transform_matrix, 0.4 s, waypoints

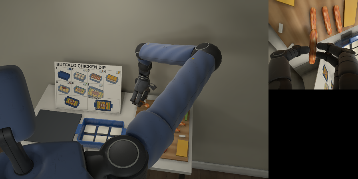R 763 -506 102, -11 13 -99, -62 77 17, 19, tips 0 -22 158, 15 19 160, -15 19 160. Camera -334 -163 1332, 69 -19 -70, -28 -96 -2
matrix: -0.779 -0.618 -0.107 0.763 -0.627 0.767 0.134 -0.506 -0.001 0.171 -0.985 0.102; gripper: 0.019; thumb: 0.000 -0.022 0.158; index: 0.015 0.019 0.160; middle: -0.015 0.019 0.160

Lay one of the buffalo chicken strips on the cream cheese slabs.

matrix: -0.972 -0.223 -0.072 0.734 -0.235 0.928 0.288 -0.367 0.003 0.297 -0.955 0.098; gripper: 0.004; thumb: 0.000 -0.014 0.155; index: 0.015 0.011 0.156; middle: -0.015 0.012 0.157
